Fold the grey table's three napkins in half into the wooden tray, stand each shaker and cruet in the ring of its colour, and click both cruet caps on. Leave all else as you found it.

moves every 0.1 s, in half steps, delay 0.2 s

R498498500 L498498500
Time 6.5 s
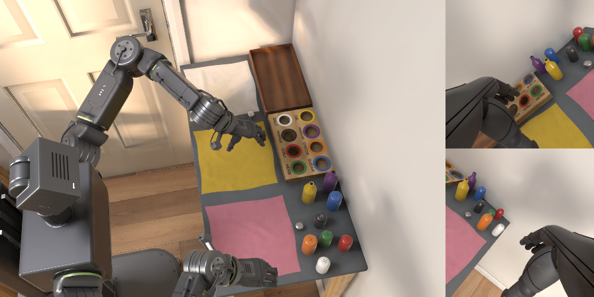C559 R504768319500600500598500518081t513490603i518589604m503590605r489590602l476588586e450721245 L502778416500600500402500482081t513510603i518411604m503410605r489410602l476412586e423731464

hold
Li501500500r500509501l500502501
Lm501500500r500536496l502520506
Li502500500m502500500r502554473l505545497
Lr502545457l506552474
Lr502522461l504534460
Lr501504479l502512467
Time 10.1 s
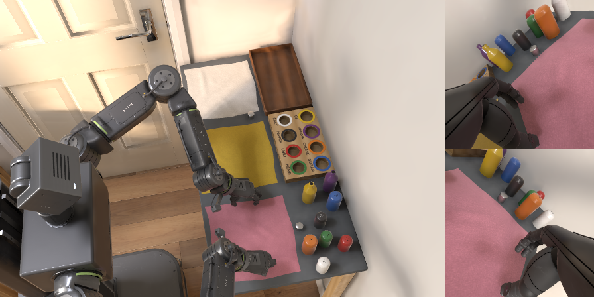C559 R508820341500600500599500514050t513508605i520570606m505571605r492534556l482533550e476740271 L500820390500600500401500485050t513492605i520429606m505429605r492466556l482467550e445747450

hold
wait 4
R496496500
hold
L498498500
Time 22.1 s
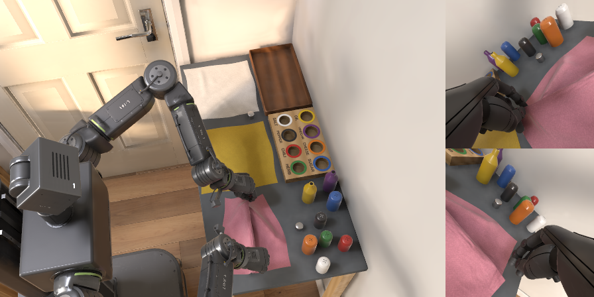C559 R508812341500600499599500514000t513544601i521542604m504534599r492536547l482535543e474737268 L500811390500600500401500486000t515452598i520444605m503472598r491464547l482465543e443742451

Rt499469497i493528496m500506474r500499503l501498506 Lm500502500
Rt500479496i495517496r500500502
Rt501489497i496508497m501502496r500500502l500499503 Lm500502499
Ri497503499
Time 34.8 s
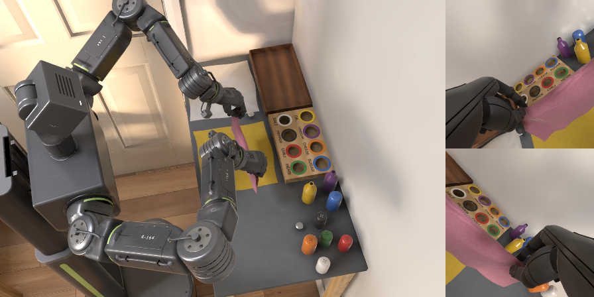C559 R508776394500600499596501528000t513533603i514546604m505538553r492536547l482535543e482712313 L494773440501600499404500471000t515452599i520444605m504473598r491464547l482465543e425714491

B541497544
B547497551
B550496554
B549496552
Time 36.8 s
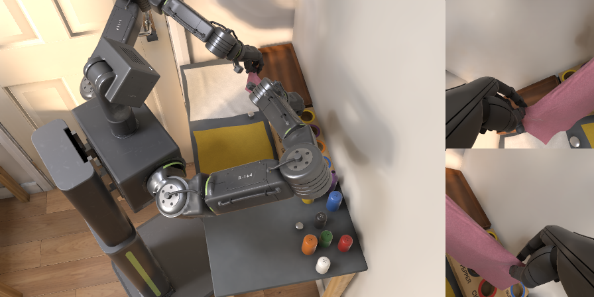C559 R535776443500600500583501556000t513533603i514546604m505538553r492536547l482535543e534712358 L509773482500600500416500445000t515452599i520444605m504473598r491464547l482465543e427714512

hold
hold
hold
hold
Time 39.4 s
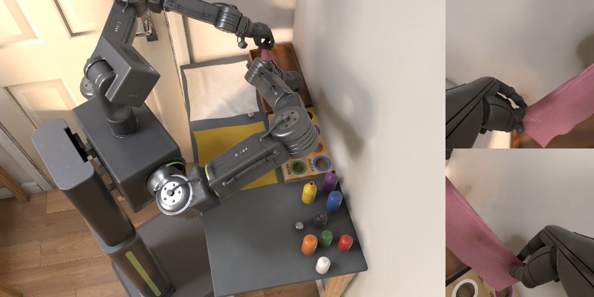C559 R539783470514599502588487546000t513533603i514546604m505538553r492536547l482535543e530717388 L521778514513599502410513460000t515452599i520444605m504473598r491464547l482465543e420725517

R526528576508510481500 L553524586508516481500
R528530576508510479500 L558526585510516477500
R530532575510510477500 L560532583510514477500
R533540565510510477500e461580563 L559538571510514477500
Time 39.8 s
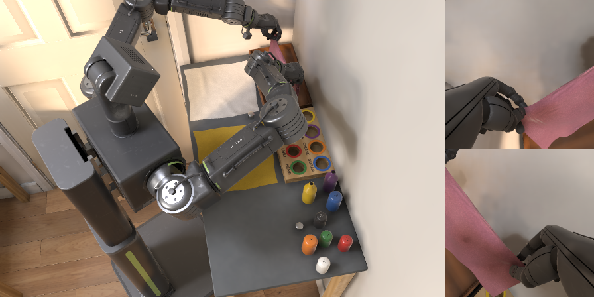C559 R543787483522598503589479541000t513533603i514546604m505538553r492536547l482535543e524723401 L529783528521598504408521468000t515452599i520444605m504473598r491464547l482465543e424730517

R534546551508510479500e468596548 L552544554508512479500
R530552530e481594533 L538548533
R523548514 L525544516505504490500
R514534503e493554508 L512530505
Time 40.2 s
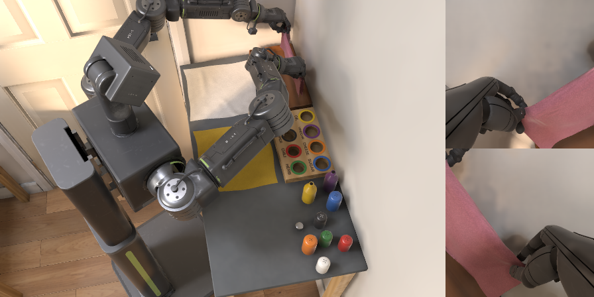C559 R549793495533594506588467535000t513533603i514546604m505538553r492536547l482535543e518734411 L538788541533594505409533477000t515452599i520444605m504473598r491464547l482465543e431740515

hold
R500506496502500498500 L500504496
hold
R500500496
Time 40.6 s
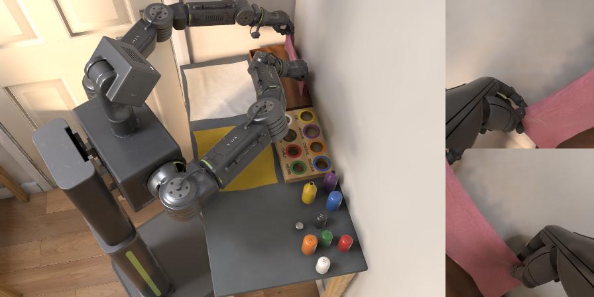C559 R552800497536593506587464533000t513533603i514546604m505538553r492536547l482535543e517744413 L542794544537593507410537479000t515452599i520444605m504473598r491464547l482465543e435747514

hold
hold
L498496494
R500498494 L499496492
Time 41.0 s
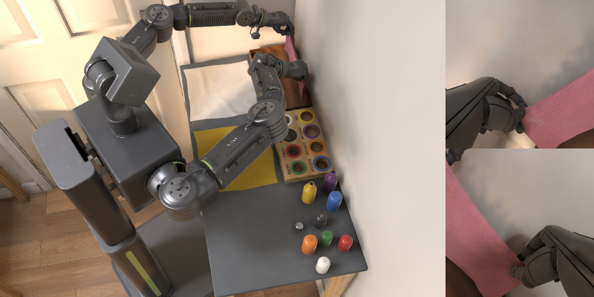C559 R552800497537593506587463533000t513533603i514546604m505538553r492536547l482535543e517745413 L542795544537593507410538479000t515452599i520444605m504473598r491464547l482465543e435748514

L499496490
hold
L499496492500500500500
hold
hold
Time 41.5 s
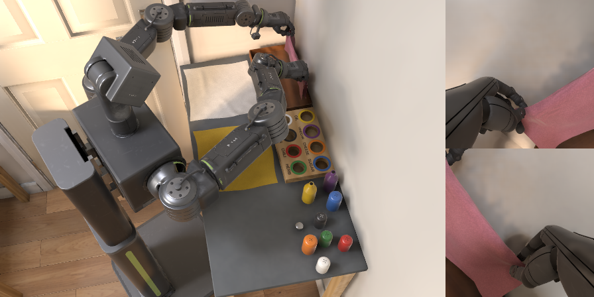C559 R552800497537593506587463533000t513533603i514546604m505538553r492536547l482535543e517744413 L542795543537593507410537479000t515452599i520444605m504473598r491464547l482465543e435747514

hold
R498506496 L496504496
R496516496 L496514496
R494526496e496534502 L492526495500500502500
R490534495500500502500e496546500 L488534495
R486534495500500504500e496550498 L483536493500500504500
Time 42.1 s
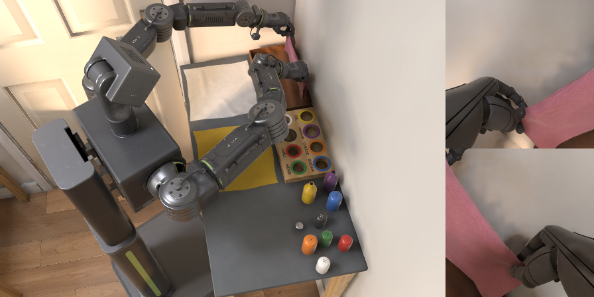C559 R552801497537593506587463533000t513533603i514546604m505538553r492536547l482535543e517745413 L542795543537593506410537479000t515452599i520444605m504473598r491464547l482465543e435748514

R483534493500500506500e496550498 L477536492500500506500
R479530492500500506500e496546494 L469534490499500508500
R475528492500500506500e497544492 L465532491497500510500
R471526492500500506500e494544494 L461530489497500510500
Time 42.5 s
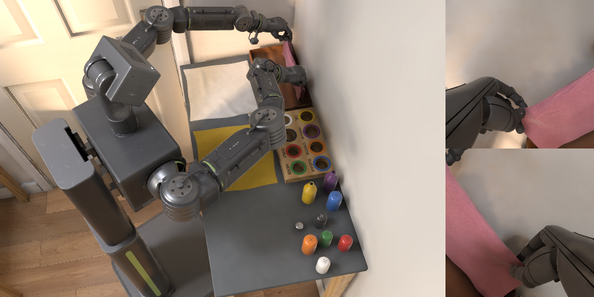C559 R550807496535593506588465533000t513533603i514546604m505538553r492536547l482535543e517752412 L540801543535593506409536479000t515452599i520444605m504473598r491464547l482465543e434750514

R471526492500500506500e492546495 L461530489497500510500
R471526492500500506500e492540493 L461528489499500510500
R471526492500500506500e490536499 L461528489499500510500
R471526492500500506500 L461526489499500510500
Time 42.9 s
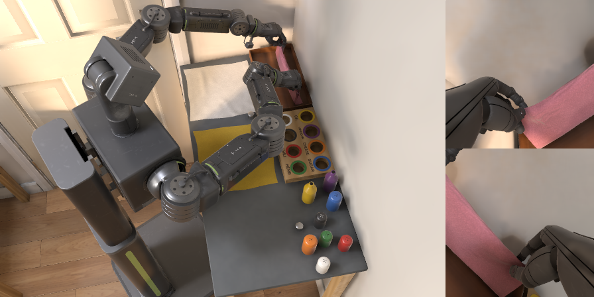C559 R546811496532595506589468533000t513533603i514546604m505538553r492536547l482535543e517759411 L534807542530595505407531479000t515452599i520444605m504473598r491464547l482465543e430749515

R471526492500500506500 L461526489499500510500
R471524492500500506500 L461524489499500510500
R469526491500500506500 L459524489497500510500e485494507
R469524491500500506500 L459522487497500510500e485494507
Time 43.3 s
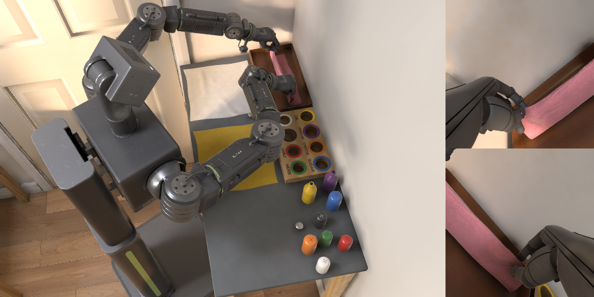C559 R541816495529596505590471533000t513533603i514546604m505538553r492536547l482535543e516763410 L528812541525597504406526479000t515452599i520444605m504473598r491464547l482465543e427749517

R469524491500500506500 L459520487497500510500
R473518492498500506500 L465516489499500510500
R477514492 L473512490
R486508495 L483508493
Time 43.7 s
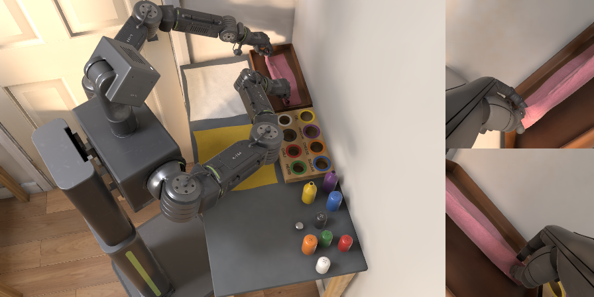C559 R536820494526597505591474533000t513533603i514546604m505538553r492536547l482535543e515766410 L521816540520598503405520478000t515452599i520444605m504473598r491464547l482465543e423747518

hold
hold
L496498496
hold
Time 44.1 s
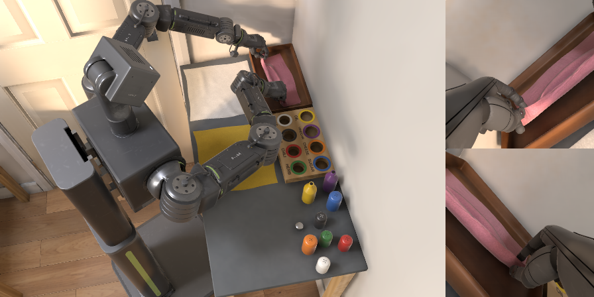C559 R533822493524597504591476533000t513533603i514546604m505538553r492536547l482535543e514767410 L518818539517598503404518478000t515452599i520444605m504473598r491464547l482465543e421747518

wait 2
Rt501508497i502491497m500500501 Lt501490494i498514495m500498501r500500501
Rt500499500i500500499m500498503r500500502l500500501 Lt499504501i499508498m501487505r500501503l501501503
Rt500489501i499510501m500500505r500497505l500499503 Lt498522505i500500499m502478506r500502507l501502506
Rt499486501i498514501m500499505r500498504l501498504 Lt499524506i500497500m502472507r500501505
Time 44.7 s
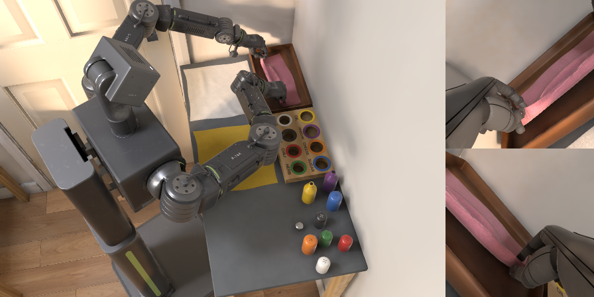C559 R533822493524597504591476534000t513533603i514546604m505538553r492536547l482535543e514767410 L517818539517598503404517478000t515452599i520444605m504472598r491464547l482465543e421747519

Rt500487501m500500504r500499503l500499503 Lt498529505m501478505
Rt500493501m500500502r500500502 Lt498516502m500487502r500500502l500500502
Rm500500502l500500501 Lt499506500
Rm500500502r500500502l500500502
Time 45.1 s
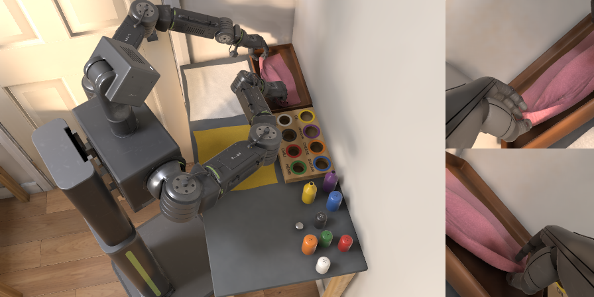C559 R533822493524597504591476534013t513521604i513558605m505536558r492534551l482534547e514767410 L517818539517598503404517478017t514474604i519443605m506446605r492466553l482467549e421747519

Lt500499500r500500501
Rm500500502r500500502
hold
Rl501499501
Rr500500501
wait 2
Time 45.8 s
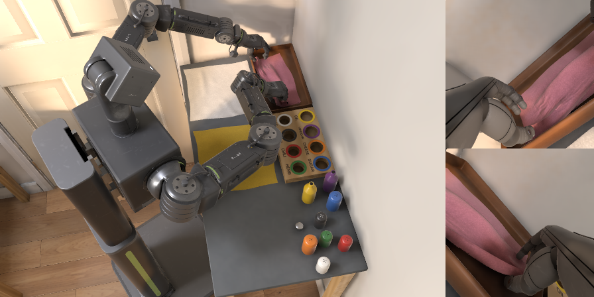C559 R533822493524597504591476533017t513519605i512560605m505536562r492534556l482533550e514767410 L517818539517598503404517478026t513480604i519442605m505442605r492466555l482467550e421747519

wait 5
R494492498502500500500e502486504 L500494496
R490484497e506472504 L500490496
R482474495e509452509 L498484496
R476470494500498500500e509440511 L496480494
R471468492500496500500e509436511 L494476494
R465468491498494500500e505438510 L493472491
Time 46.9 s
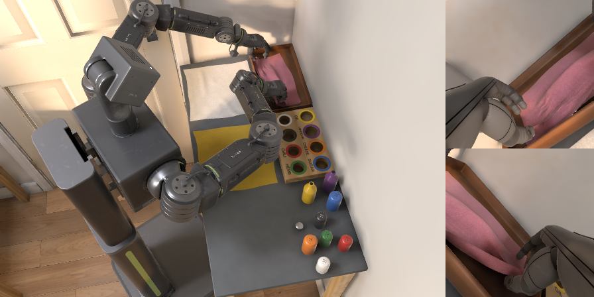C559 R532821493524597504591476533017t513519605i512560605m505536562r492534556l482533550e515764411 L517817539517598503404517478026t513480604i519442605m505442605r492466555l482467550e421746519

R467470489498494500500e503446510 L491470491
R471468490e499446512 L491468489
R475466488498496500500e499446510 L491468489500498500500
R479462488498496498500e500446506 L491466487
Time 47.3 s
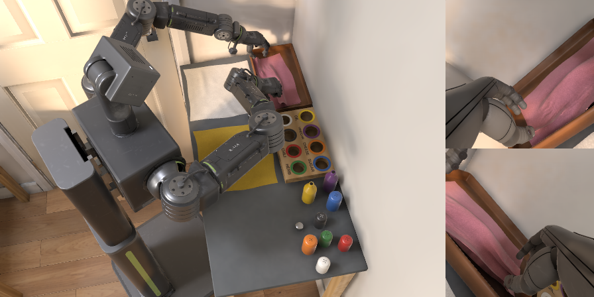C559 R527816492524597505590476536017t513519605i512560605m505536562r492534556l482533550e516754412 L517813539517598503404517478026t513480604i519442605m505442605r492466555l482467550e419744519

R483458487498496498500e502444504 L491466487
R485456485498496496500e500444500 L491464487
R487454483498496498500e502444496 L493462487
R489454481498496498500e502446494 L493462485
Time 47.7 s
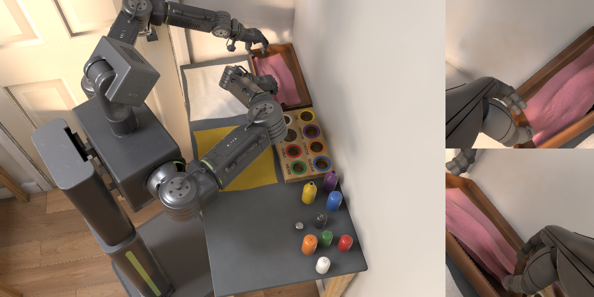C559 R524810491525597505589475538017t513519605i512560605m505536562r492534556l482533550e517745413 L515808537517598503404518477026t513480604i519442605m505442605r492466555l482467550e417741520

R495458484500496498500e502454494 L493468487
R497466486e502468494 L495474490
R499478490500498498500e502480494
hold
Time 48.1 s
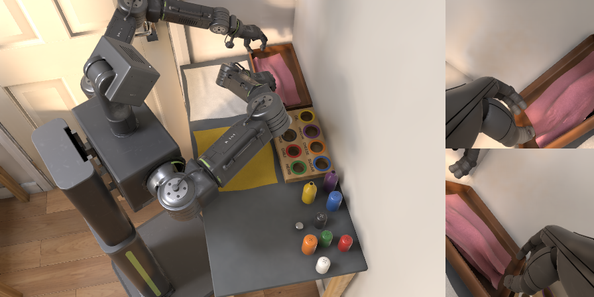C559 R522803489526596505588474541017t513519605i512560605m505536562r492534556l482533550e517736413 L514803536517598503404517477026t513480604i519442605m505442605r492466555l482467550e414738520

hold
R500498498
hold
hold
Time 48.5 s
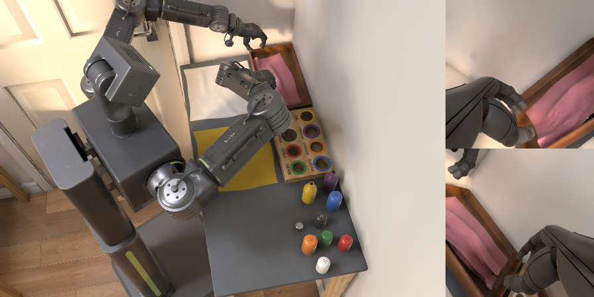C559 R522801488527596505587473541017t513519605i512560605m505536562r492534556l482533550e518733412 L514801535517598503404517477026t513480604i519442605m505442605r492466555l482467550e413738520

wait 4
B497499502
B488496507
B481494511
B482494511
hold
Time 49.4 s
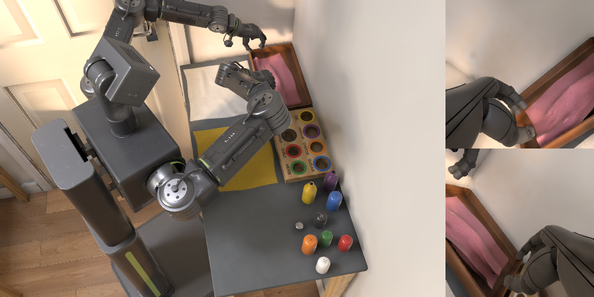C559 R521801488527596505587474542017t513519605i512560605m505536562r492534556l482533550e516733411 L512801535517599503404517477026t513480604i519442605m505442605r492466555l482467550e411738519

hold
hold
hold
hold
